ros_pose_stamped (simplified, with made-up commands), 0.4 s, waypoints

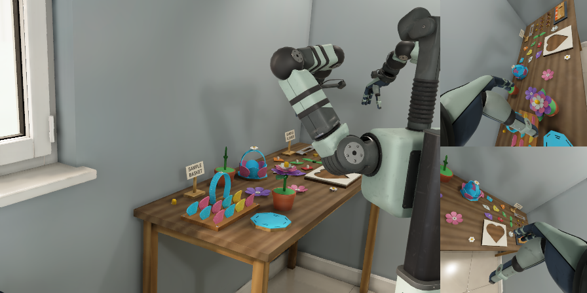R 534 -172 391, 0 0 -100, 100 0 0, 81, tips 13 -10 103, 18 89 104, 3 90 105, -11 90 102. L 444 149 364, 0 0 -100, -100 0 0, 81, tips 13 11 103, 20 -89 104, 5 -89 105, -9 -34 56. Base. Camera -1032 910 653, 93 -29 -24, -28 -96 5
right_pose: {position: {x: 0.5344, y: -0.1718, z: 0.3910}, orientation: {x: -0.707, y: -0.707, z: 0.001, w: 0.000}}
right_gripper: {position: 0.0806}
right_thumb: {thumb_x: 0.0125, thumb_y: -0.0103, thumb_z: 0.1033}
right_index: {index_x: 0.0178, index_y: 0.0890, index_z: 0.1043}
right_middle: {middle_x: 0.0033, middle_y: 0.0896, middle_z: 0.1053}
right_ring: {ring_x: -0.0106, ring_y: 0.0899, ring_z: 0.1022}
left_pose: {position: {x: 0.4441, y: 0.1485, z: 0.3635}, orientation: {x: 0.707, y: -0.707, z: 0.000, w: 0.000}}
left_gripper: {position: 0.0806}
left_thumb: {thumb_x: 0.0127, thumb_y: 0.0105, thumb_z: 0.1032}
left_index: {index_x: 0.0198, index_y: -0.0886, index_z: 0.1044}
left_middle: {middle_x: 0.0053, middle_y: -0.0894, middle_z: 0.1053}
left_ring: {ring_x: -0.0087, ring_y: -0.0338, ring_z: 0.0560}
base: {forward: 0.0000, left: 0.0000, turn_left: 0.000}

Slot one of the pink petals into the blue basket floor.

right_pose: {position: {x: 0.5346, y: -0.1725, z: 0.3907}, orientation: {x: -0.707, y: -0.707, z: 0.001, w: 0.001}}
left_pose: {position: {x: 0.4522, y: 0.1685, z: 0.3429}, orientation: {x: 0.574, y: -0.818, z: -0.022, w: -0.001}}
left_gripper: {position: 0.0589}
left_thumb: {thumb_x: 0.0128, thumb_y: -0.0038, thumb_z: 0.1043}
left_index: {index_x: 0.0198, index_y: -0.0716, index_z: 0.1055}
left_middle: {middle_x: 0.0053, middle_y: -0.0745, middle_z: 0.1052}
left_ring: {ring_x: -0.0087, ring_y: -0.0338, ring_z: 0.0562}
base: {forward: -0.0001, left: -0.0001, turn_left: 0.000}
